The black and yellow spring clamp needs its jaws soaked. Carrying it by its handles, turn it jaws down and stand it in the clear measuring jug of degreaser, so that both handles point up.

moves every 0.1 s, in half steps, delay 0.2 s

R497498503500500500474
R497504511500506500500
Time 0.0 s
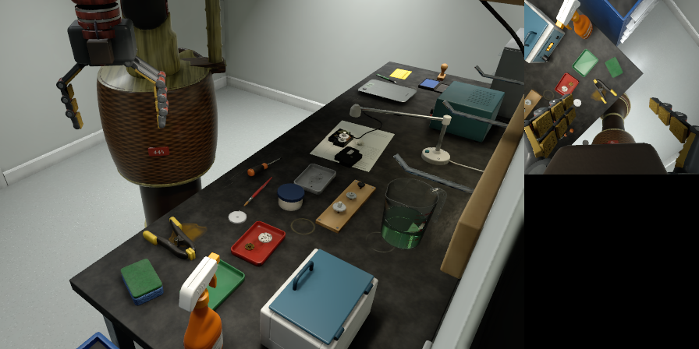C535 R441587413500600500401500485132e428465504

R496514525500516500500
R495526542500528500500
R493536552499538499500
R493544555499548499500
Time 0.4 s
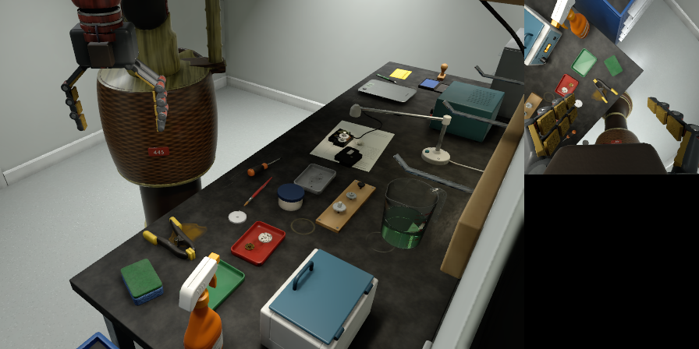C535 R441589416500600501400500493124e428464504

R492548553500554500500
R493550552501556499500
R494550546500556500500
R494548544500558500500
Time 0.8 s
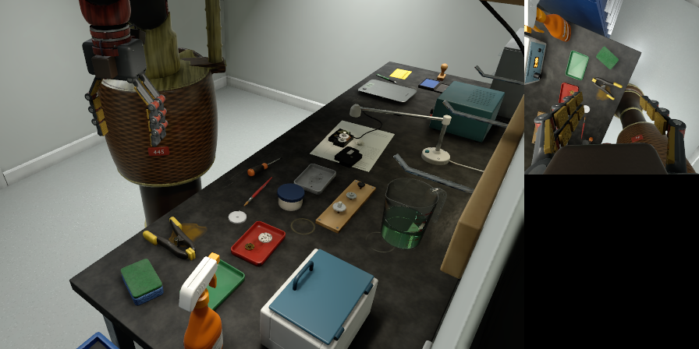C535 R440599426500600500404500527106e428463508

R494548541500558500500
R495550539501558499500
R496548534500558500500
R494550532500558500500
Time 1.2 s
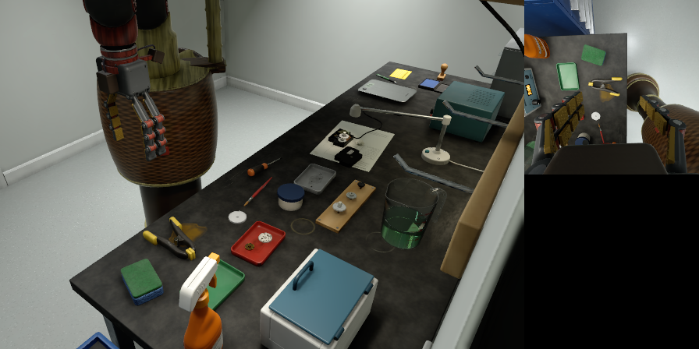C535 R439609435500600500423500563106e428464508

R494550529499558499500
R494550529499558499500
R496550525500558500500
R496552525500556500500
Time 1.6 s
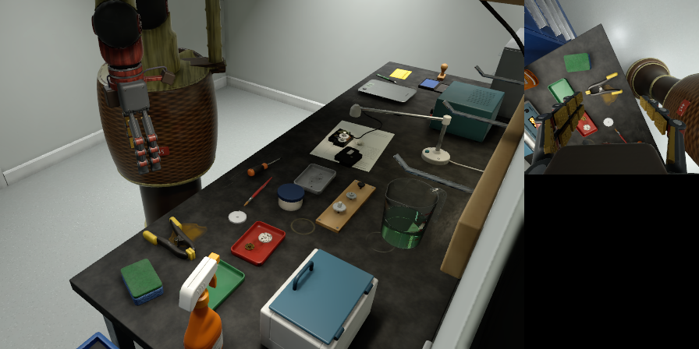C535 R438620441500600500455500589106e428467504

R497554524500556500500
R498554521499558499500
R496556520500558500500
R496558517500558500500
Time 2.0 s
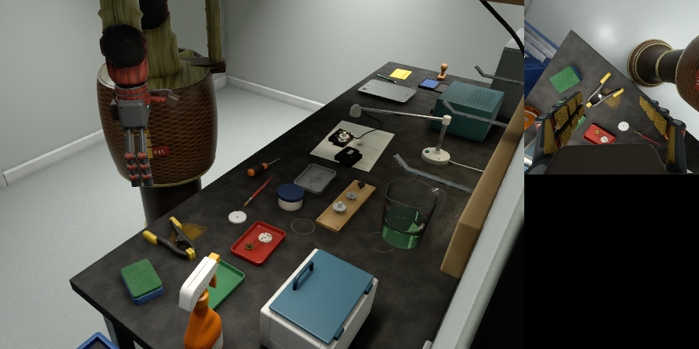C535 R438631445500600500494500600106e429471499

R497560514499558499500
R497564514499558499500
R497568514500558500500
R498568513500554500500
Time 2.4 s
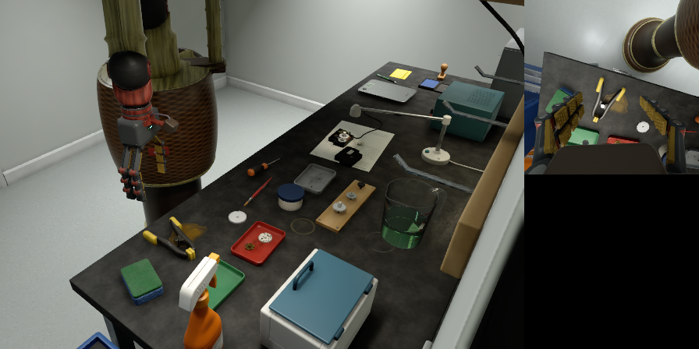C535 R438644448500600500535500594106e431478491

R498568507499548501500
R497560506497540500500
R498552504499532499500
R498534504499522499500
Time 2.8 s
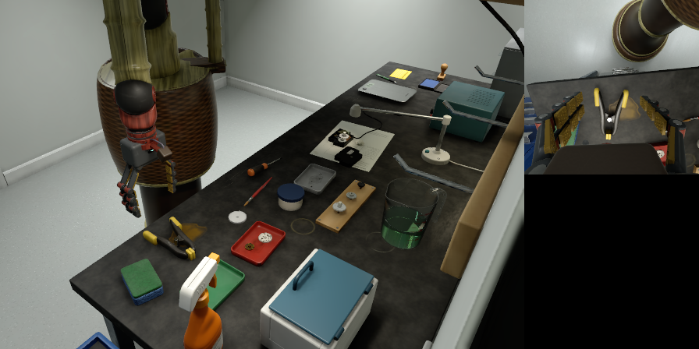C535 R437659450500600501567500575106e432488481

hold
hold
hold
R497498503
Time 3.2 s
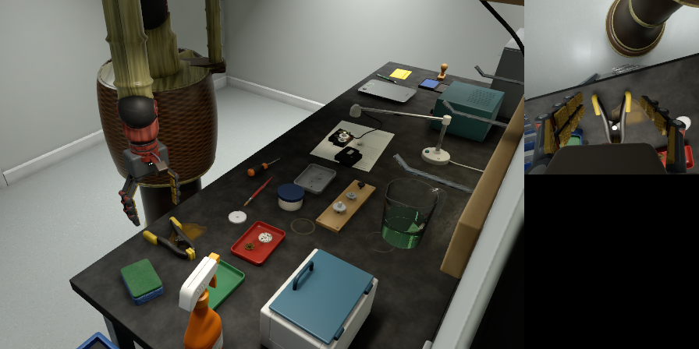C535 R438665450500600500576500565106e433494475

hold
hold
R496496501
hold
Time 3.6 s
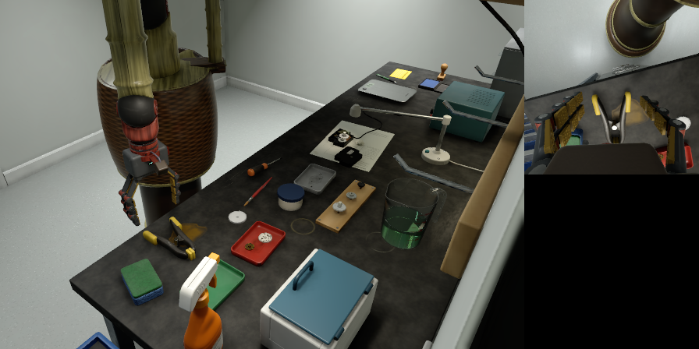C535 R437665450500600500575500566106e433494475

hold
hold
R500508500
R503522500500502500500
R503534500
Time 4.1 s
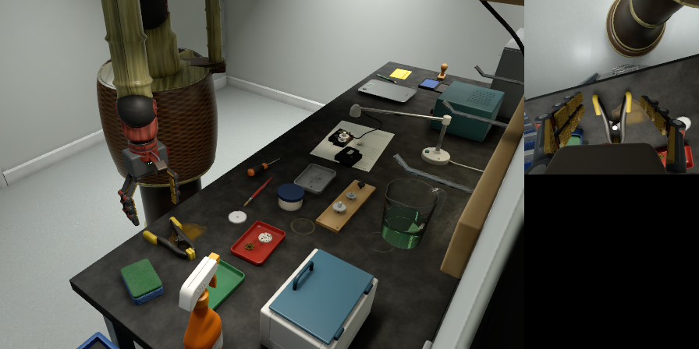C535 R437665450500600500575500566106e433494475

R500538500
R499538501
R499532501
R499524501
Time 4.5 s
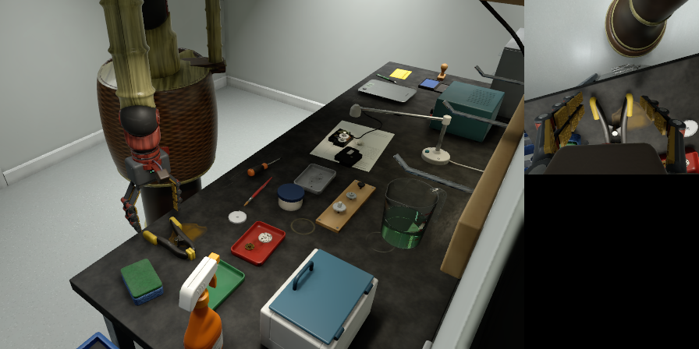C535 R438672450500600500576500565106e434500471

R499516501
R499506501
hold
hold
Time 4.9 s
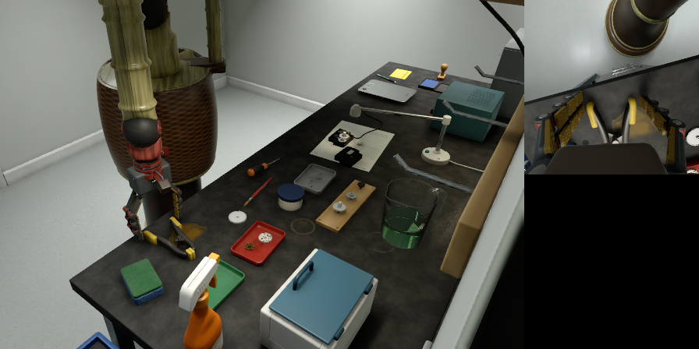C535 R438678450500600500576500565106e435505468

R497498503500500500475
hold
hold
hold
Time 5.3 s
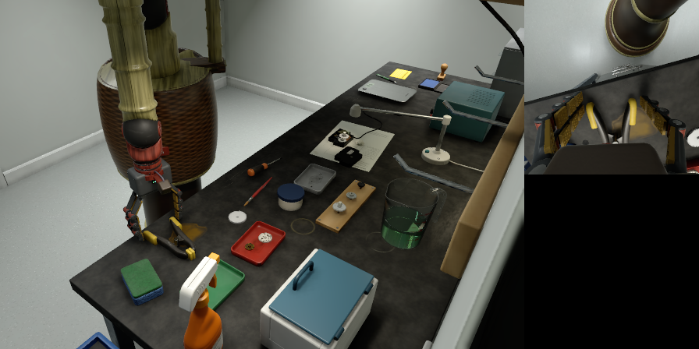C535 R438678450500600500576500565106e435505468

hold
hold
hold
hold
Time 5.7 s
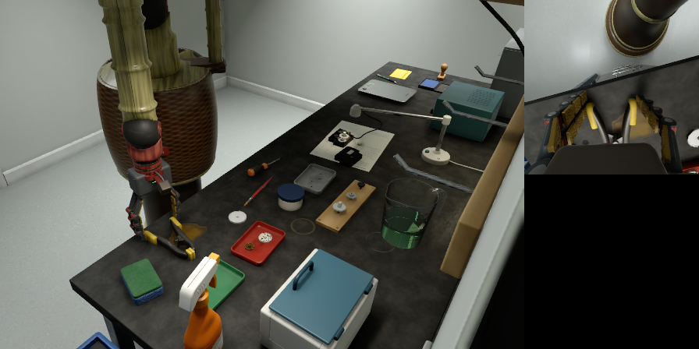C535 R438678450500600500576500565089e435505467

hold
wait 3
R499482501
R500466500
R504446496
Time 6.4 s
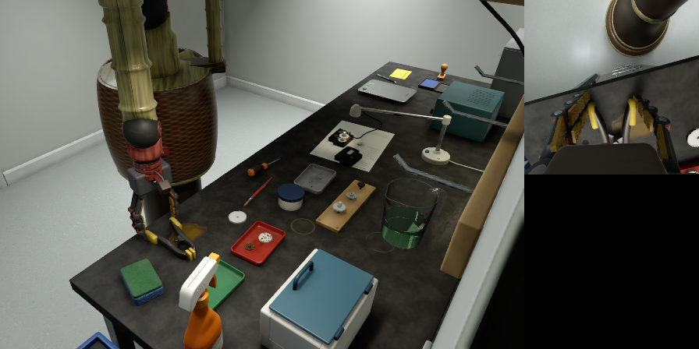C535 R438678450500600500576500565083e435505467

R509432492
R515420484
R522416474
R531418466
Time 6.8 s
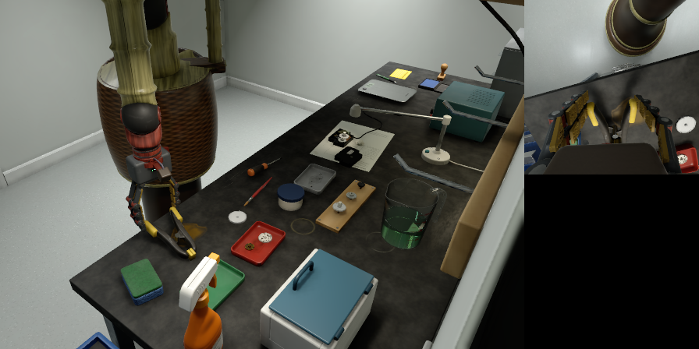C535 R439667449500600500576500565086e435497473

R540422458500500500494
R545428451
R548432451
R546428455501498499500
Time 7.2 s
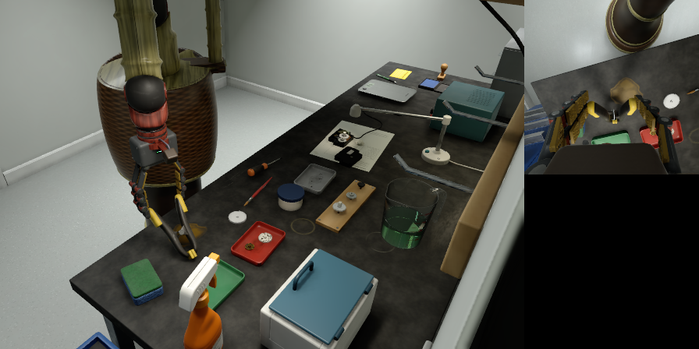C535 R447651441500600500576500565086e437486482

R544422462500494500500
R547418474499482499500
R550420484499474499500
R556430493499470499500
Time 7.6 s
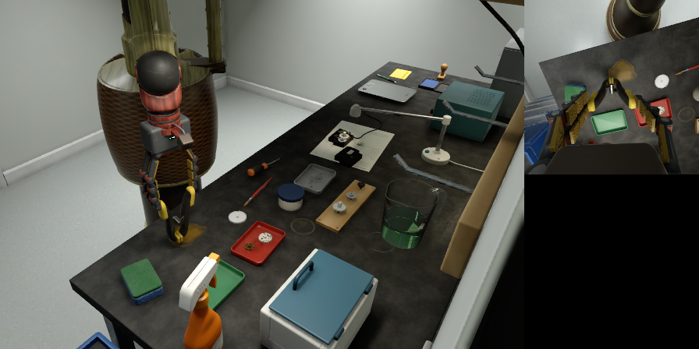C535 R456637432499600500574500567086e440480487

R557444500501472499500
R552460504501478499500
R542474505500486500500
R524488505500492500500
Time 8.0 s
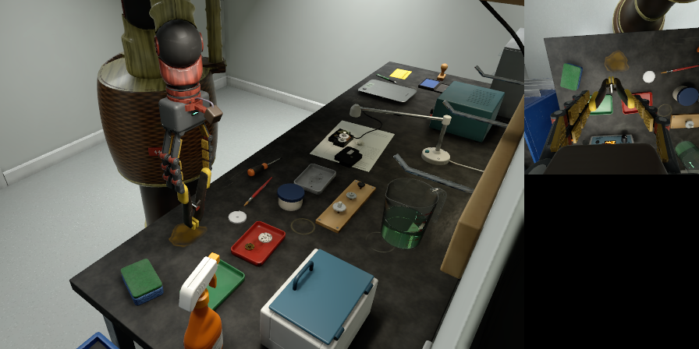C535 R468624431500600500559500581082e443475495

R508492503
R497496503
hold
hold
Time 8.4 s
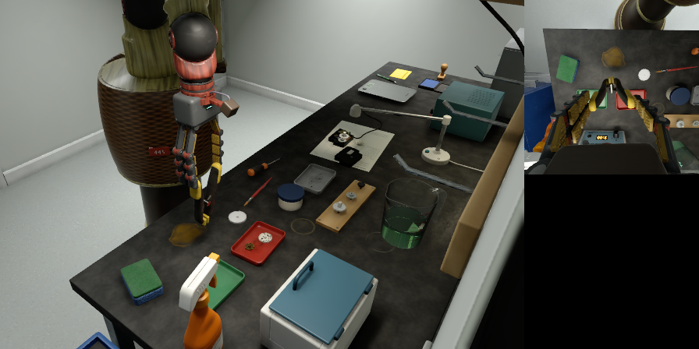C535 R473622431500600500555500584082e445474496

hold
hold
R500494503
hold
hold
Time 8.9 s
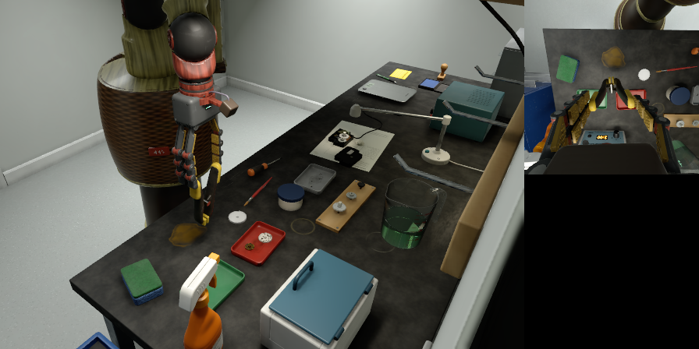C535 R473622431500600500555500584082e445474496

hold
R513488505500490500500
R532476509500478500500
R553468514500466500500
R563466518500458500500
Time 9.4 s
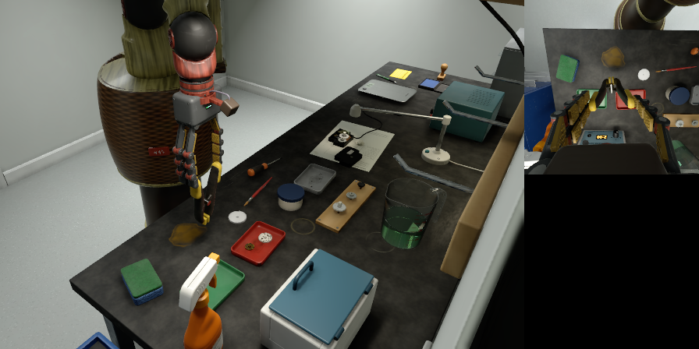C535 R474621432500600500553500585082e445474497

R567466520500450500500
R570466520500444497500
R568468522500442497500
R566472521500440500500
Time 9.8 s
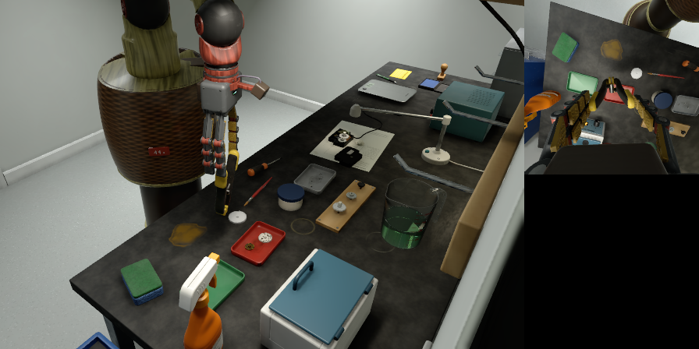C535 R486615435499600500527500596082e450472501

R563476521500440503500
R561478520500442503500
R559480520498444507500
R557482518497444508500
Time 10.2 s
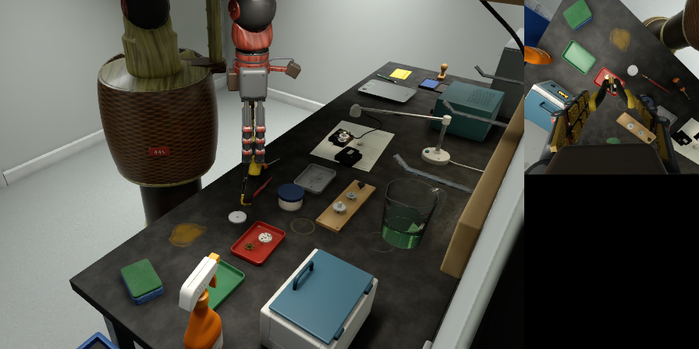C535 R501610439499600499485500599082e455472504

R556482520495442510500
R556482520494442508500
R554484518491444508500
R554486518491444508500
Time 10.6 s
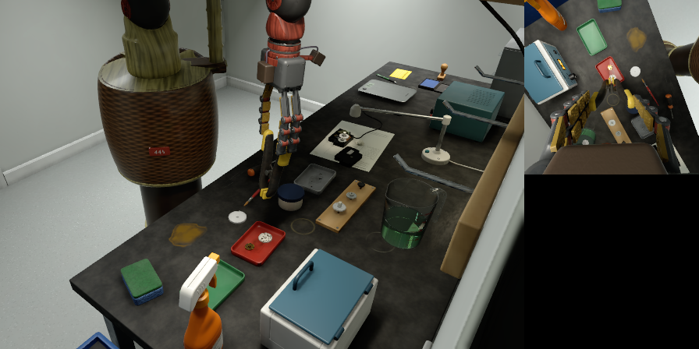C535 R513607442494600496447500585082e461472507

R554486518490444507500
R556486517490444507500
R555486515487444506500
R556488514486442505500
